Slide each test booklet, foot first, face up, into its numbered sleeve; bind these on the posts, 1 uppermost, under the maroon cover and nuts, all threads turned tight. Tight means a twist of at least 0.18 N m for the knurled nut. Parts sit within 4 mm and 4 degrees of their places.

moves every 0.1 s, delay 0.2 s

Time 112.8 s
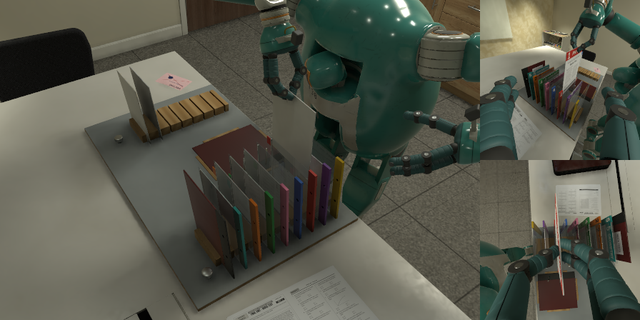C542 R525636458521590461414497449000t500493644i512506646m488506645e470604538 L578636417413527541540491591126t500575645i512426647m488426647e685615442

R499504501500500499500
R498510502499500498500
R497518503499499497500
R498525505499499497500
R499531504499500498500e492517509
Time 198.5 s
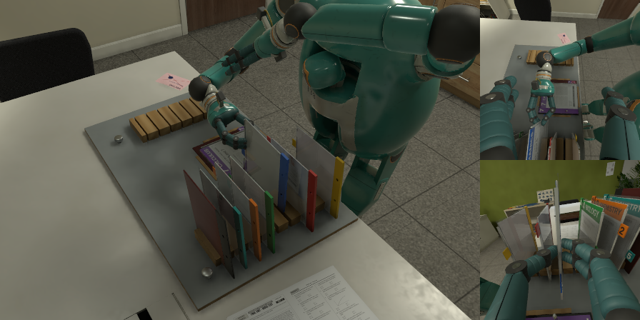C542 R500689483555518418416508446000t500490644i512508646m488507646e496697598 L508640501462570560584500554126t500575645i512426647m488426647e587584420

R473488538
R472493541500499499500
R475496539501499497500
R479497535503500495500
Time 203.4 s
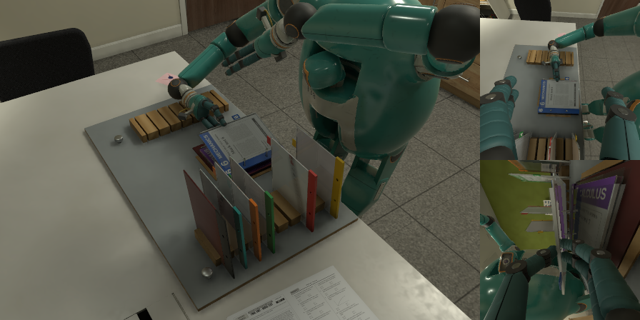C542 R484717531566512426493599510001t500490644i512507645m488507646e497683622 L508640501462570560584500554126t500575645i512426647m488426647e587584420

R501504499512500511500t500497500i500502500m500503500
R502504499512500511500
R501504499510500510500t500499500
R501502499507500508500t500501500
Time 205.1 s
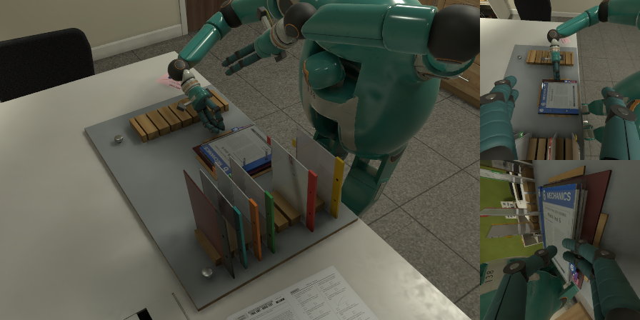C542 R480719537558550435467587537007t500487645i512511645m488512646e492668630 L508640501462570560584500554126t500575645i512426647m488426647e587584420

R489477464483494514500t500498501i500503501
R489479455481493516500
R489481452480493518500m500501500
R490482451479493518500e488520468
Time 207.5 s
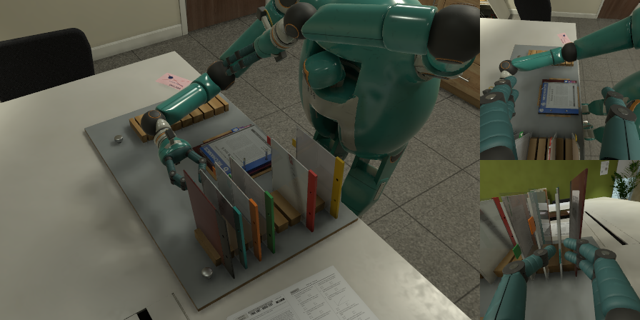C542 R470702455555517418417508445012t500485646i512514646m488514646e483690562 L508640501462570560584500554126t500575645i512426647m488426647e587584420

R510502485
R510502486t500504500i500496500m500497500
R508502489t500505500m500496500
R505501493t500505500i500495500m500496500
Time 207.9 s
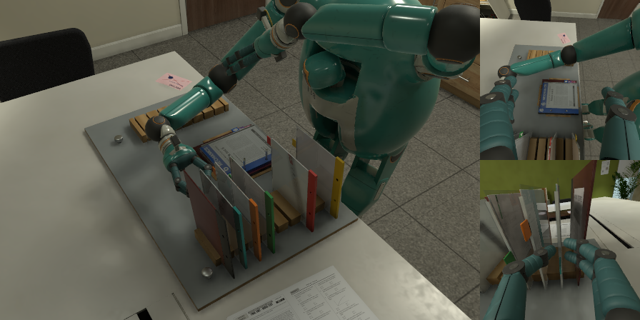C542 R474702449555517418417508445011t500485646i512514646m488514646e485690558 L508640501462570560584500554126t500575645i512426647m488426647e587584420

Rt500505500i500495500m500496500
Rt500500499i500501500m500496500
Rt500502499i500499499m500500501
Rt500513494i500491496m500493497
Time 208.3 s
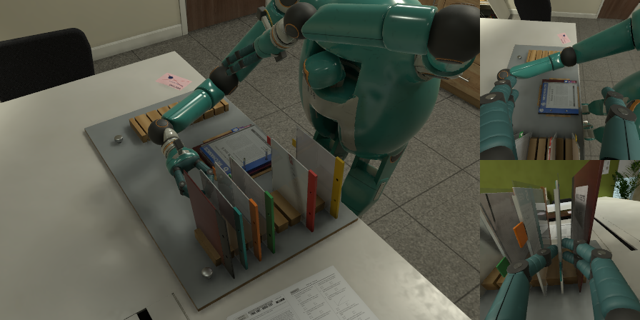C542 R476703447555517418417508445004t500489646i512510647m488510647e486691556 L508640501462570560584500554126t500575645i512426647m488426647e587584420

Rt500523488i500482492m500485492
R498499502t500529482i500477488m500478488
R496498505t500528483
R492493510i500478489
R489488515
R485480520
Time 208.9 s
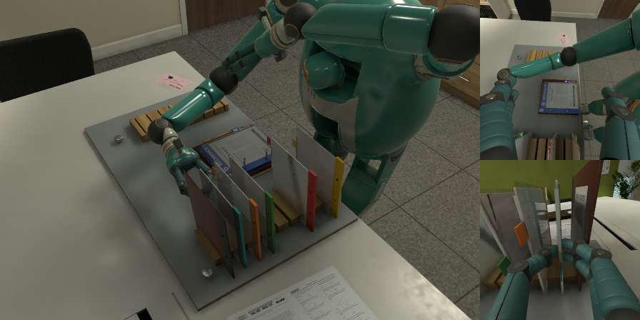C542 R475703447555517418417508445000t500491645i512509646m488509646e486691557 L508640501462570560584500554126t500575645i512426647m488426647e587584420

R482473524500500499500e486489520
R480467526
R478467528
R476473532
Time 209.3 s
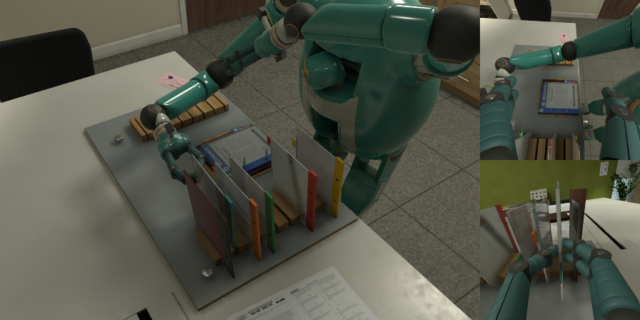C542 R469694456555517418416508446000t500491645i512509646m488508646e481688564 L508640501462570560584500554126t500575645i512426647m488426647e587584420

R475480536
R474487539
R473492541
R477496540501500498500
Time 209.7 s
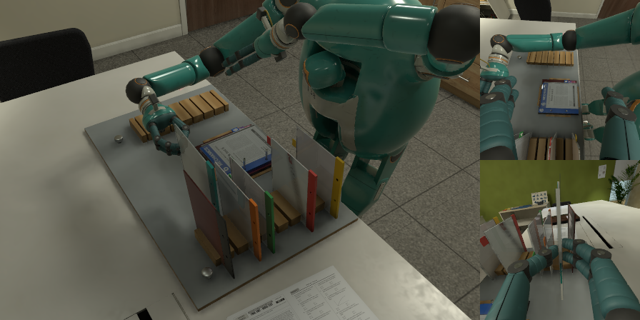C542 R458682470555518418416509446000t500491645i512509647m488508646e476682573 L508640501462570560584500554126t500575645i512426647m488426647e587584420

R484497538503500495500
R496498535507500489500
R506498532510500485500
R516499528512500481500e506498530
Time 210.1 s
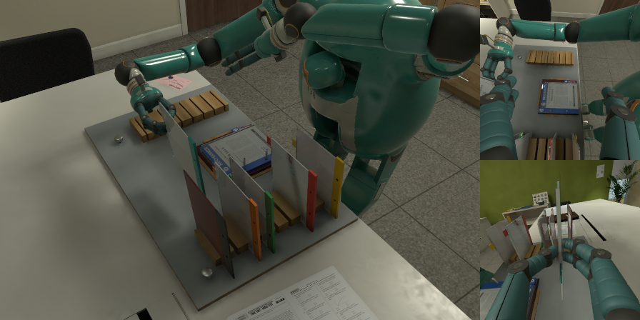C542 R449680488555518419417513446000t500491645i512509647m488508646e474679583 L508640501462570560584500554126t500575645i512426647m488426647e587584420

R522500526514501478500
R525502525515501477500
R525503525515501477500t500527484i500477488m500480490
R524507526514500477500
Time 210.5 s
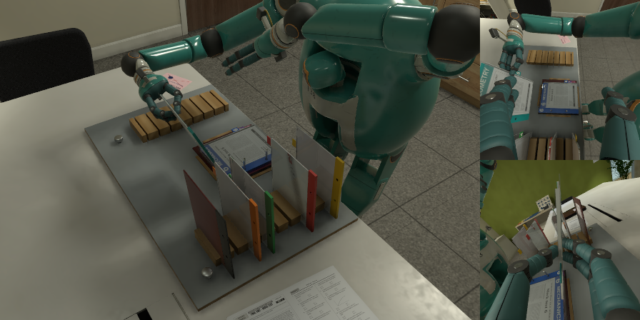C542 R454679501559517421424544453000t500491645i512509647m488508646e476678596 L508640501462570560584500554126t500575645i512426647m488426647e587584420

R524511526514500477500
R525515525515501478500
R525518525515501478500
R524520526514500478500
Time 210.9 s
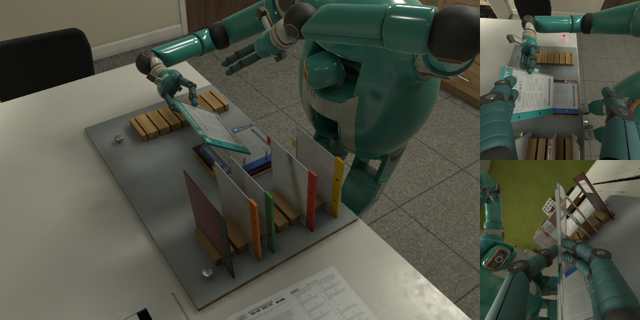C542 R465683512563514424445577468000t500491645i512509646m488508646e482678609 L508640501462570560584500554126t500575645i512426647m488426647e587584420

R523520525513500478500
R522520523513501479500
R520519521512501481500
R516518517509500485500
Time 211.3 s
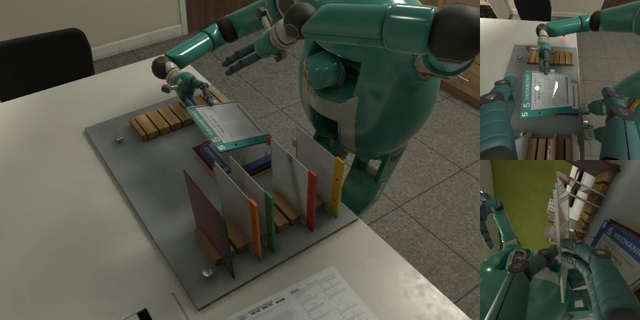C542 R476691524566509425473596488001t500491645i512509646m488508646e490677620 L508640501462570560584500554126t500575645i512426647m488426647e587584420

R511517511506499490500
R506515506504499494500
R502512502
R501508501
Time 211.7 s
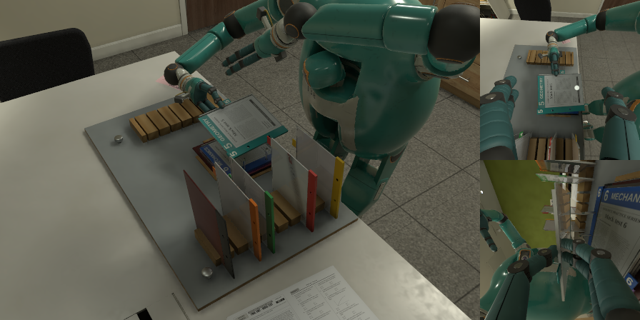C542 R483699531567505426496600503001t500491645i512508646m488508646e495677626 L508640501462570560584500554126t500575645i512426647m488426647e587584420

R500504500
R500502500
R500501500
hold
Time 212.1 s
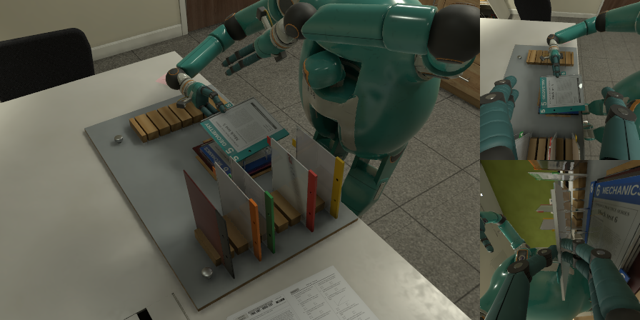C542 R484703532567505426498600505001t500491646i512508646m488508646e496679625 L508640501462570560584500554126t500575645i512426647m488426647e587584420

hold
hold
R500500500500502499500
R500501500499503499500
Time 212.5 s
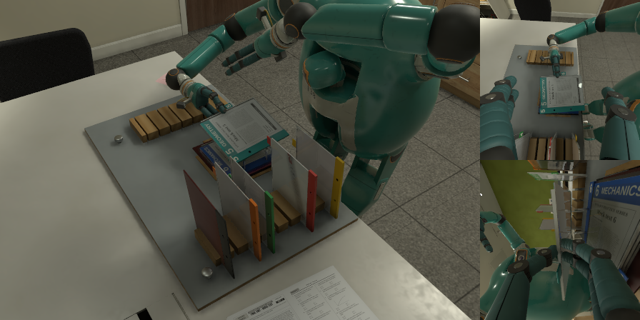C542 R484703532567505426498600505001t500491646i512508646m488508646e496679625 L508640501462570560584500554126t500575645i512426647m488426647e587584420

R500502500499503499500
R499502500499504498500
R500501500499504498500e509507502
R500502500499504499500
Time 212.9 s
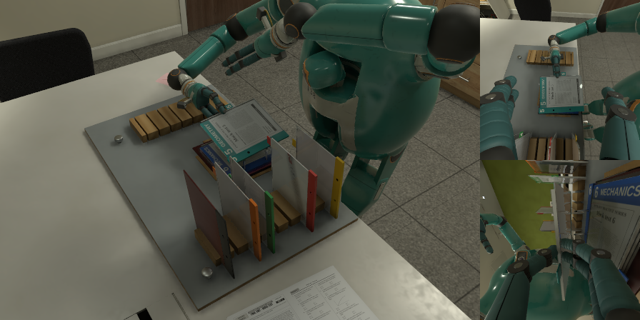C542 R484704532565504424498600504001t500491646i512508646m488508646e497679626 L508640501462570560584500554126t500575645i512426647m488426647e587584420

R500504500499504499500e509507501
R500505500e507506499
R501509500500501499500
R500511500
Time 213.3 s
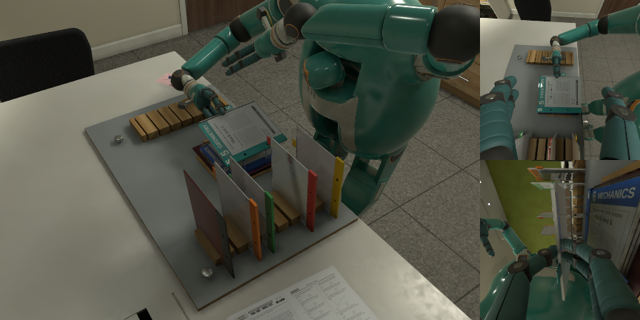C542 R484705532560502420500600503001t500491646i512508646m488508646e501682627 L508640501462570560584500554126t500575645i512426647m488426647e587584420

R500510500
R500507500
R500504500
hold
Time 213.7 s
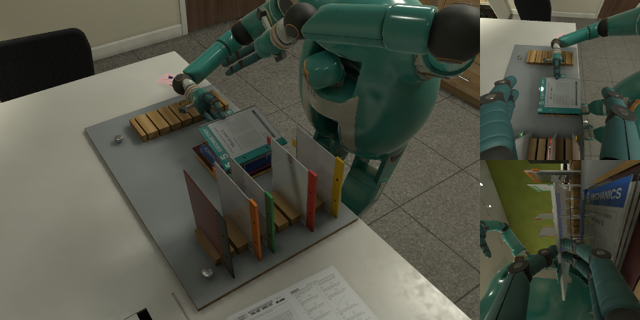C542 R484709532559502420501600503001t500491646i512508646m488508646e502684626 L508640501462570560584500554126t500575645i512426647m488426647e587584420

hold
R500502499501500501500
R500505499502500502500
R500508499504500503500
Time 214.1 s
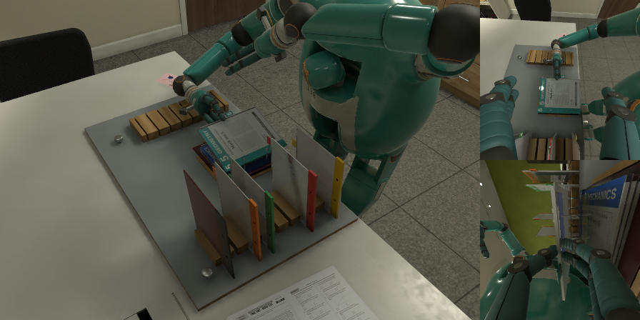C542 R484711532559502420501600503001t500491646i512508646m488508646e502684625 L508640501462570560584500554126t500575645i512426647m488426647e587584420

R501511499507500505500t500522488i500484492m500485493
R501510499510500507500t500508497i500494498m500495498
R500509500511500508500t500499500i500501500m500501500
R501507500512500509500t500498500i500502500m500502500
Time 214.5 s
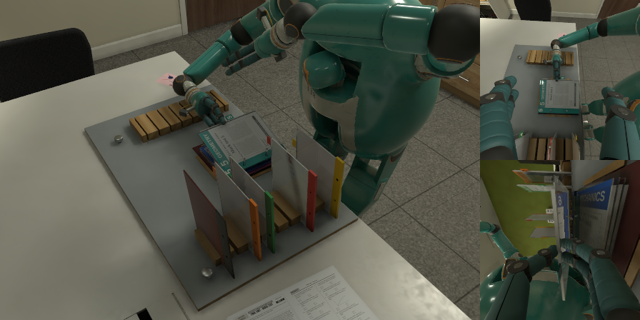C542 R484714531559511420496599510001t500490646i512508646m488508646e501683626 L508640501462570560584500554126t500575645i512426647m488426647e587584420

R501506499513499510500t500496500i500503500m500502500
R501506499513499510500t500496500i500503500m500503500
R501506499512500509500
R501504500509500507500
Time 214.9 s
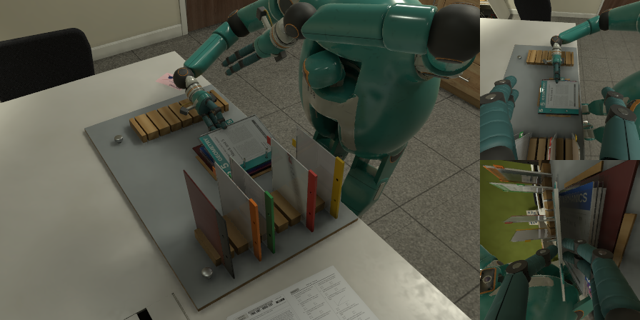C542 R484718531556533424482594528006t500488646i512511646m488511646e498676629 L508640501462570560584500554126t500575645i512426647m488426647e587584420

R500502500505500504500i500500499m500500499
R500501500502500502500i500500499
hold
hold
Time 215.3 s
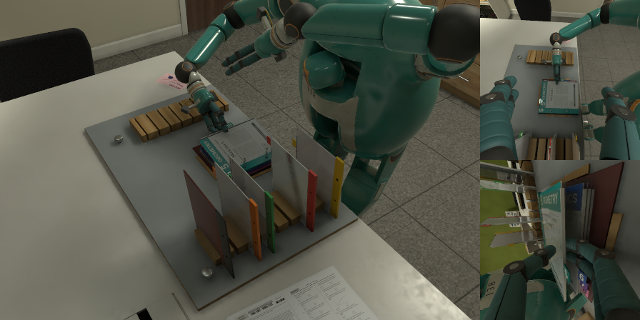C542 R484720531552549430472587541012t500485646i512514647m488514646e494670631 L508640501462570560584500554126t500575645i512426647m488426647e587584420

R497500504
R493500509i500499500
R489500517m500499500
R486499522
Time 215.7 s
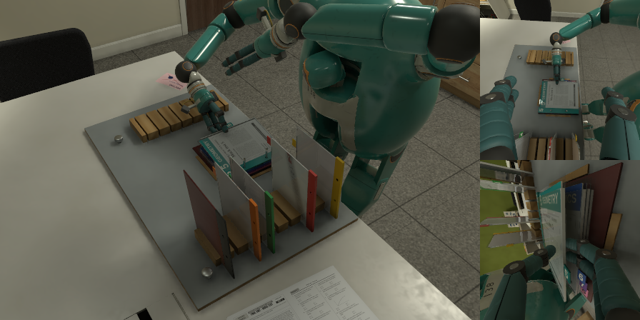C542 R484721532552550430472587541012t500485646i512514646m488514646e494670631 L508640501462570560584500554126t500575645i512426647m488426647e587584420

R485494523501500500500m500499500
R486487520500499500500m500500501
R490479511498498502500i500501501
R494473499494498505500
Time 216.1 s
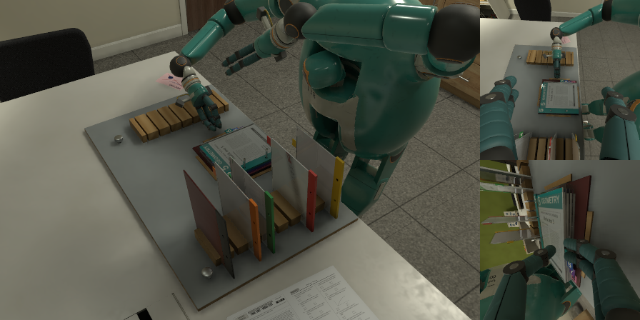C542 R478719540552550431472587541011t500485646i512513646m488513646e495666634 L508640501462570560584500554126t500575645i512426647m488426647e587584420

R498474482489495510500
R501477467484492515500
R503479458480491518500
R504481455479492520500
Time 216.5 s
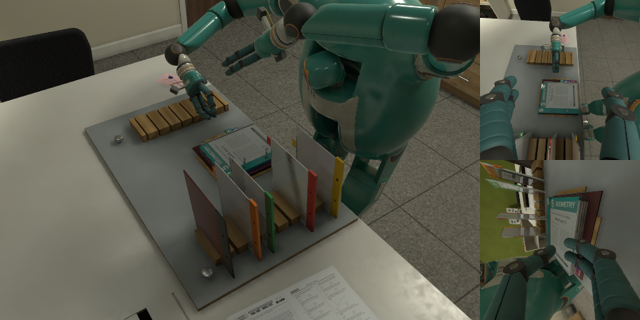C542 R475709540551548428463587532012t500485646i512514647m488514646e495663635 L508640501462570560584500554126t500575645i512426647m488426647e587584420

R504482454479491520500
R504483454479491519500
R505488454480492518500m500501500
R507494454481492517500
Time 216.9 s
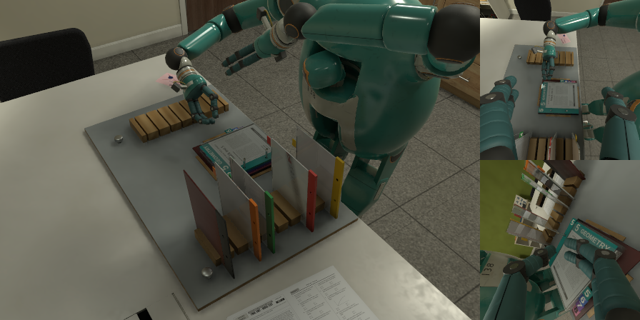C542 R476700520549539422436577499012t500485646i512514647m488514647e492674626 L508640501462570560584500554126t500575645i512426647m488426647e587584420

R509500452482493517500
R511505451483493516500
R511507452484493515500
R511507452484494515500e499518458
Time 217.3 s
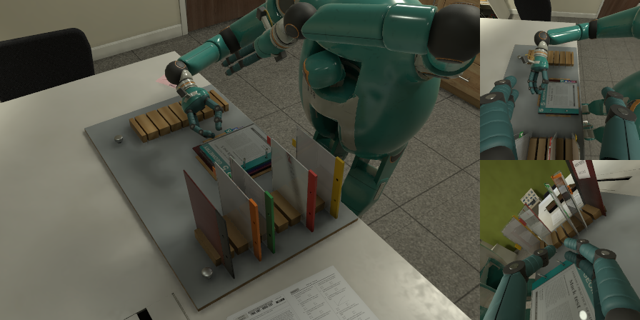C542 R479697499550529418420552470012t500485646i512514647m488514647e490686610 L508640501462570560584500554126t500575645i512426647m488426647e587584420

R510507453485494515500
R510506457486494514500
R507504468489496510500
R505503480494498506500
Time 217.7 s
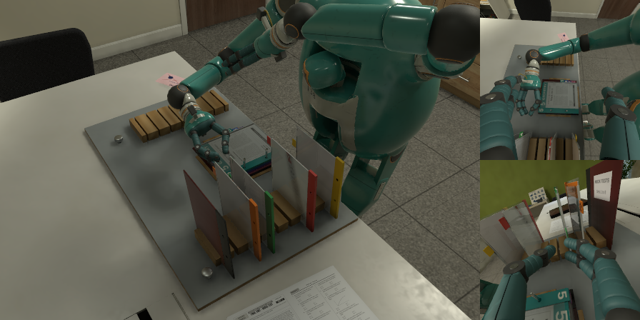C542 R484700478553521418416524451012t500485646i512514647m488515647e490695591 L508640501462570560584500554126t500575645i512426647m488426647e587584420

R502501491497499504500
R500500497
R500500499
hold
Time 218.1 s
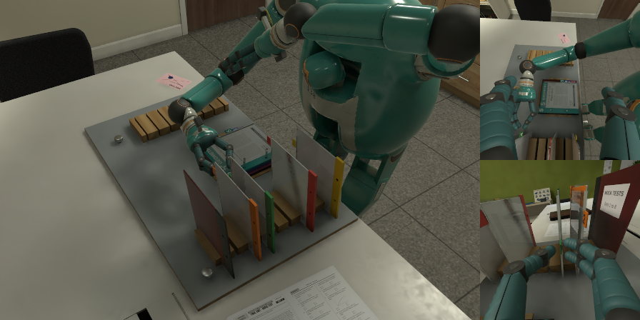C542 R487701467555517418417508445012t500485646i512514647m488515647e491697581 L508640501462570560584500554126t500575645i512426647m488426647e587584420

hold
hold
R501501498
R504501494
R507502489
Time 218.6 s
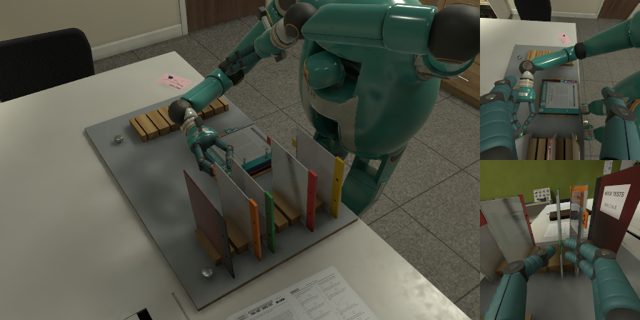C542 R487701467555517418417508446012t500485646i512514647m488515647e491697580 L508640501462570560584500554126t500575645i512426647m488426647e587584420

R510503486
R511504484
R511503485t500505500i500495500m500496500
R508502489t500506500i500494500m500495500
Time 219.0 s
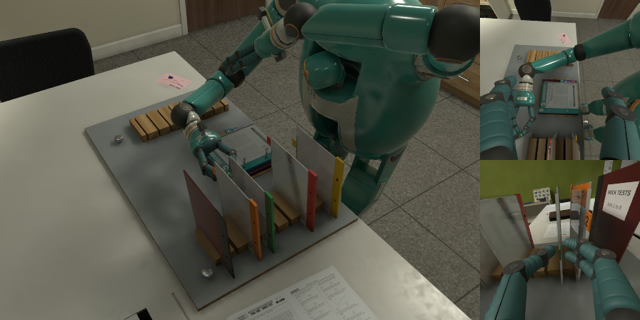C542 R490702463555517418417508446012t500485646i512514647m488515647e492698577 L508640501462570560584500554126t500575645i512426647m488426647e587584420

R505502493t500506500i500494500m500495500
R502501496t500506500i500494500m500495500
Rt500502499i500498499m500499500
Rt500512494i500490495m500492496
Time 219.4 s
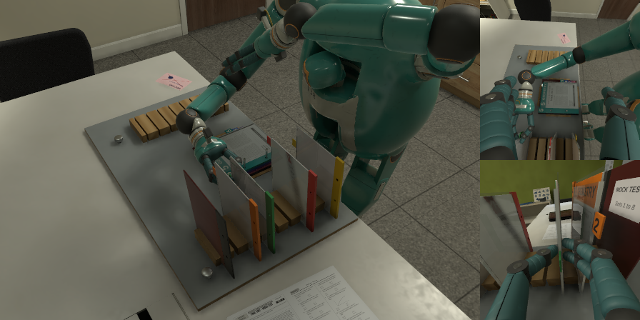C542 R494703458555517418417508446004t500489646i512510647m488511647e493699573 L508640501462570560584500554126t500575645i512426647m488426647e587584420

Rt500523487i500482491m500484492
Rt500529481i500476487m500478488
R498499503t500528482m500479489
R496498506
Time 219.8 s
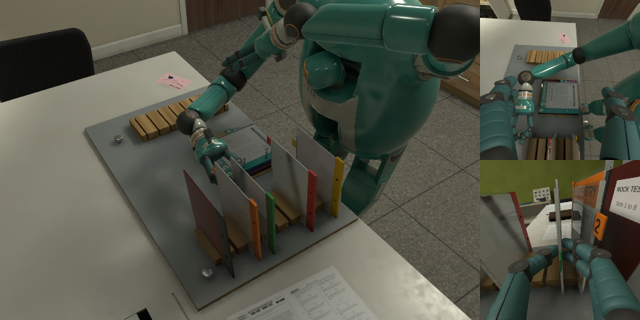C542 R494703457555517418417508446001t500491646i512509647m488509646e493699573 L508640501462570560584500554126t500575645i512426647m488426647e587584420

R492493511m500479489
R489487515
R485479519
R482473523
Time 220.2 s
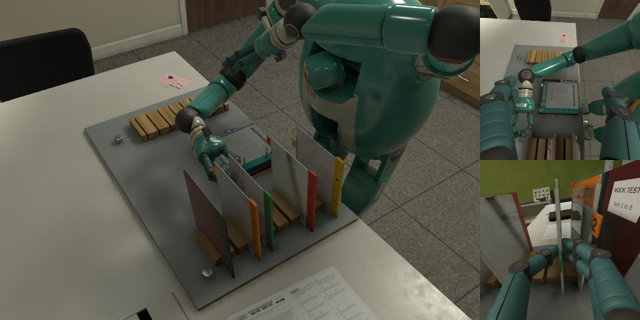C542 R492702460555518418416508446000t500492645i512509647m488509646e492698575 L508640501462570560584500554126t500575645i512426647m488426647e587584420

R480469527
R479467529
R477472532
R475480535
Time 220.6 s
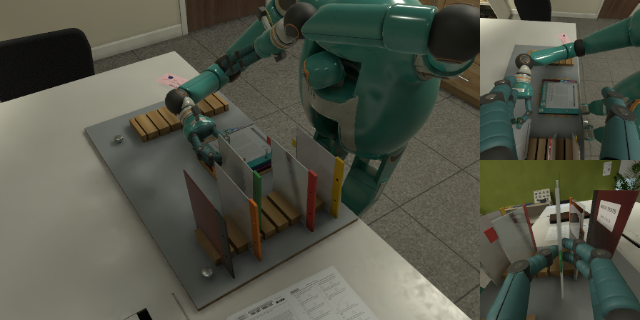C542 R484691470555518418416508446000t500492645i512509647m488509646e487694583 L508640501462570560584500554126t500575645i512426647m488426647e587584420

R473488538
R473493540
R476496540501499497500
R481496537503500494500
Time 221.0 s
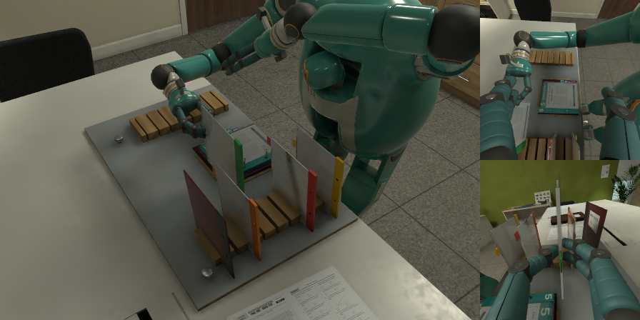C542 R473681485555518418416508446000t500492645i512509647m488509646e484688593 L508640501462570560584500554126t500575645i512426647m488426647e587584420

R490498531506500490500
R500499526510500485500e501489521
R507499522513501481500
R511500519514501478500
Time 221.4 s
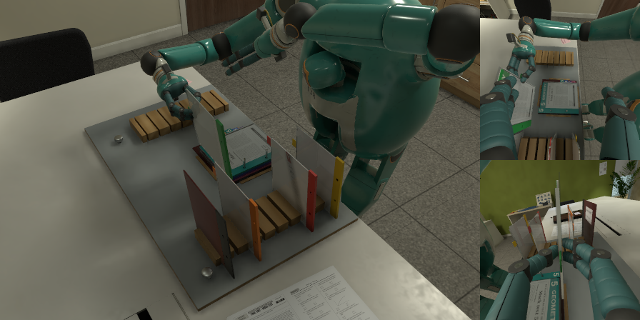C542 R465680502556517419417518447000t500492645i512509647m488509646e484684602 L508640501462570560584500554126t500575645i512426647m488426647e587584420

R513502518514500477500
R514503518515500478500
R514507519515501478500
R513511519515501477500
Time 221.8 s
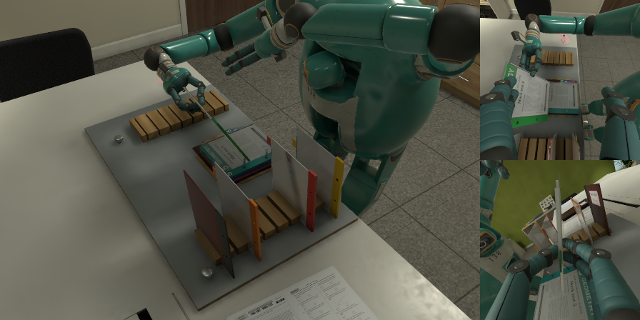C542 R470680511560516422428553455000t500492645i512509647m488509646e485680611 L508640501462570560584500554126t500575645i512426647m488426647e587584420

R513515518515501477500
R513518518514501478500
R513520518514500478500
R513520518514500478500
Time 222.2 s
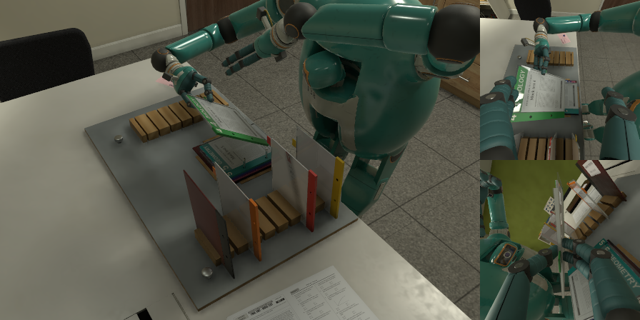C542 R476684519564513424451583473000t500492645i512509647m488509646e489677619 L508640501462570560584500554126t500575645i512426647m488426647e587584420

R513520517513501480500
R512519515512501482500
R509518512510500485500
R506517508507500489500
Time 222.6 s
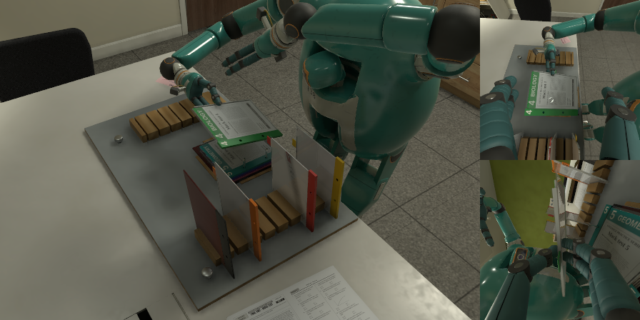C542 R481693527566508425481598493000t500492645i512509647m488509646e493677625 L508640501462570560584500554126t500575645i512426647m488426647e587584420

R503515504503500494500
R502512502501500498500
R500508500
R500505500
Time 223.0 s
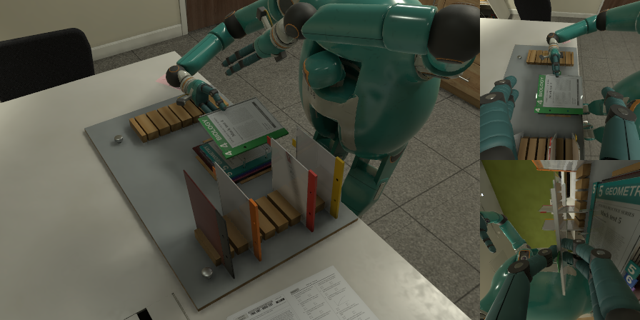C542 R484701531567505426498600504000t500491645i512509646m488509646e496678626 L508640501462570560584500554126t500575645i512426647m488426647e587584420

R500502500
hold
hold
R500502500500500499500e498498500
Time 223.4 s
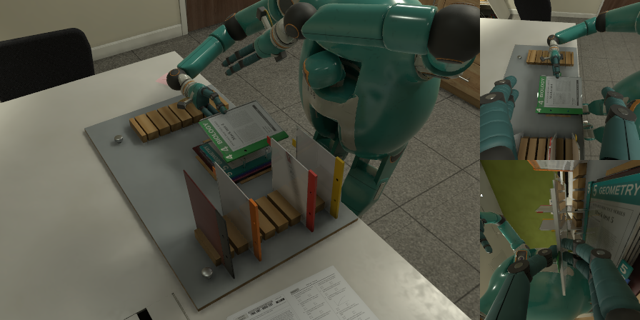C542 R484703531567505426498600505000t500491645i512509646m488509646e496679625 L508640501462570560584500554126t500575645i512426647m488426647e587584420

R499504500
R499506501500500499500
R499508501500500499500
R499509501
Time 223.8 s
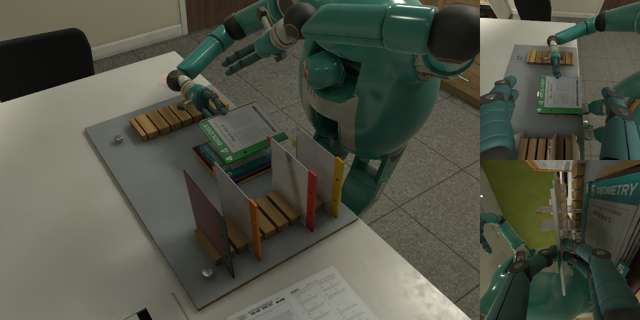C542 R484705531567505426498600505000t500491645i512509646m488509646e495678625 L508640501462570560584500554126t500575645i512426647m488426647e587584420

R499510500500500499500
R500510500
R500510500
R500508500
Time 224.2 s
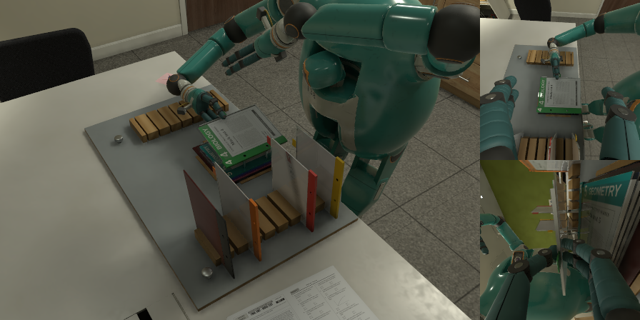C542 R484709532567504426500600506000t500491645i512509646m488509646e496680624 L508640501462570560584500554126t500575645i512426647m488426647e587584420

R500506500
R500503500
hold
hold
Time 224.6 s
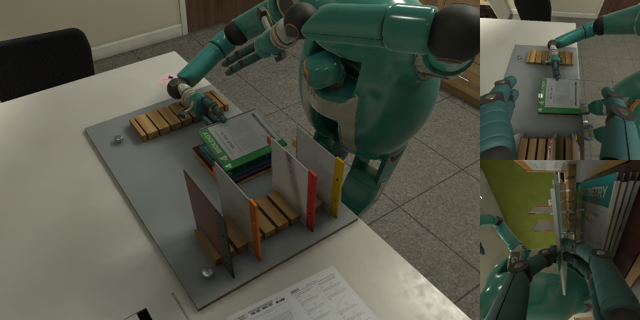C542 R484712532567505426500600506000t500491645i512509646m488509646e496682622 L508640501462570560584500554126t500575645i512426647m488426647e587584420

R500502500501500500500
R501505500502500501500t500522488i500482491m500485493
R501507499504500503500t500508497i500494498m500495498
R500508499506500505500t500499500i500501500m500501500
R500507499508500508500t500498500i500502500m500502500
